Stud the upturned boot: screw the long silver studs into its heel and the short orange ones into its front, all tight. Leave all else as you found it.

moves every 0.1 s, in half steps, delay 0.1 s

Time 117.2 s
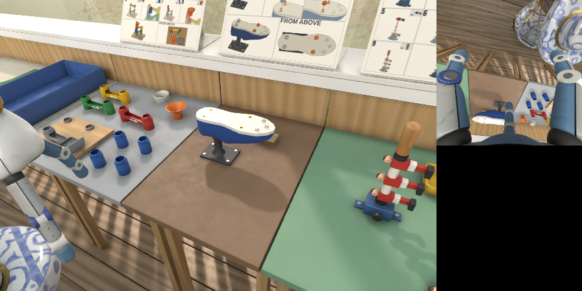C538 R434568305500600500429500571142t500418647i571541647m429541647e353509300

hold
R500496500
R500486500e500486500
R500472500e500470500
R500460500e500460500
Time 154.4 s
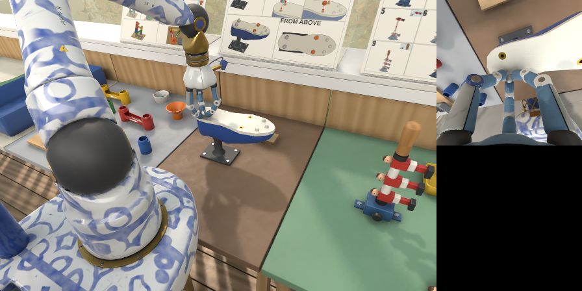C538 R480604421501600500508500400011t500487646i512507646m489507646e419504381

R500498500500542500500t500504499i495497498m505496498
R500496500t500499500i500501500m499500500
R500496500500486500500t500499500i501501500m499500500
R500498500500460500500t500498499i501501499m498500499
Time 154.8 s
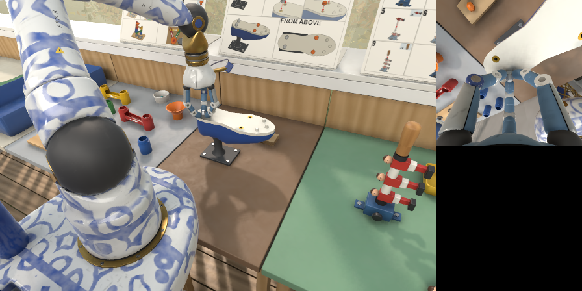C538 R480603421501600500493500400015t500485647i514509647m487508647e418505382

R500498500500428500500t500498499i501500499m498501499
R500498500500400500500t500495500i503501500m496503500e530472484
R501498499503390500500i504501500
R500500500503388500500i504501500
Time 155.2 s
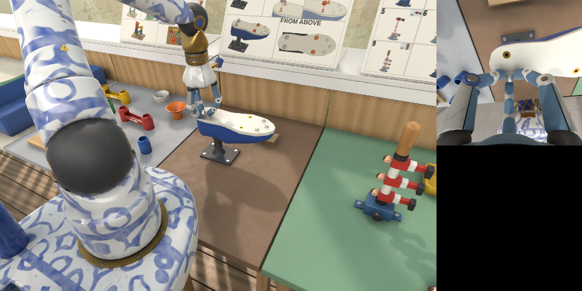C538 R480603421501600500556500417022t500481646i516509646m484510647e424499378

R500500500500388500500i502501500m499500500
R500498500500388500500e532478484
R500498500501388499500
R499498499501386499500
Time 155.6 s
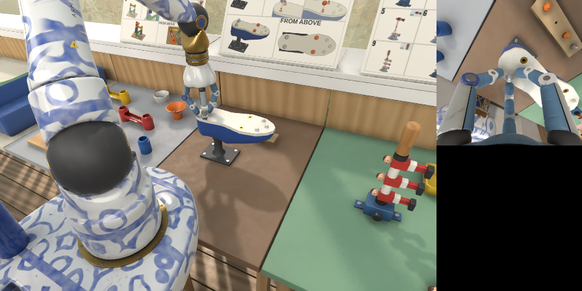C538 R480603421501600500599499488025t500480647i518510646m483510647e432493375

R501498499500390500500
R501500499500388500500
R500500500500388500500
R500498500501388501500e528488488
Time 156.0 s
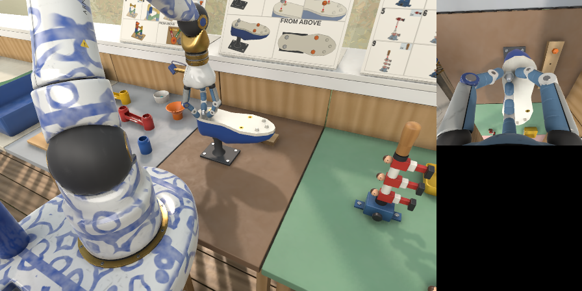C538 R479603421500600500576500565025t500480647i518510646m483510647e440490371

R500498500501388501500
R500500500501388499500
R500500500501388499500
R500500500500388500500
